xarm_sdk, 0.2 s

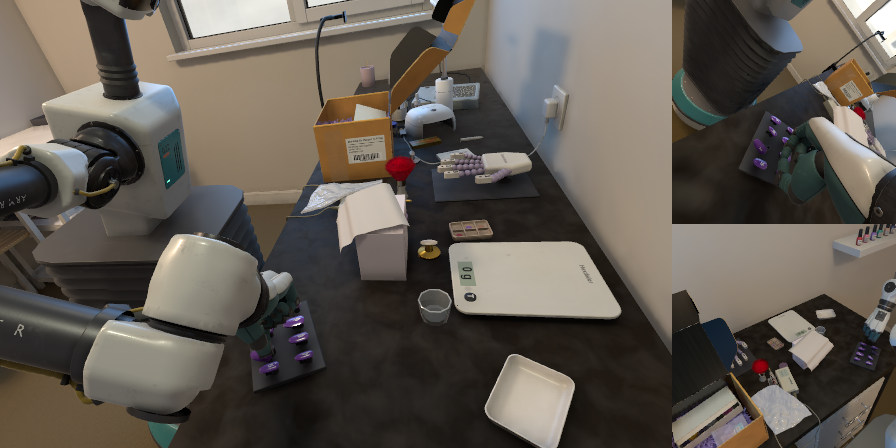R 424 -370 817, 9 0 -100, -28 96 -3, 0, tips 18 39 107, 19 52 108, 6 43 73, -10 40 65, -21 39 59. Base. Camera 613 -660 1195, -19 81 -55, 98 13 -16
arm.set_servo_cartesian([423.5, -370.4, 817.0, -178.4, 4.8, -163.7])
arm.set_gripper_position(0)
arm.move_thumb(17.8, 39.0, 106.6)
arm.move_index(19.4, 52.1, 108.2)
arm.move_middle(6.0, 42.9, 73.1)
arm.move_ring(-9.7, 40.1, 64.7)
arm.move_little(-21.0, 39.2, 58.8)
base.move(0.0, 0.0, 0.0)

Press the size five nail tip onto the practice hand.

arm.set_servo_cartesian([423.5, -370.1, 816.4, -178.4, 4.8, -163.6])
arm.move_thumb(17.8, 40.0, 105.6)
arm.move_index(19.4, 50.1, 107.2)
arm.move_middle(5.7, 43.3, 74.7)
arm.move_ring(-9.8, 40.1, 65.8)
arm.move_little(-20.7, 39.5, 60.0)
base.move(0.0, 0.1, 0.0)
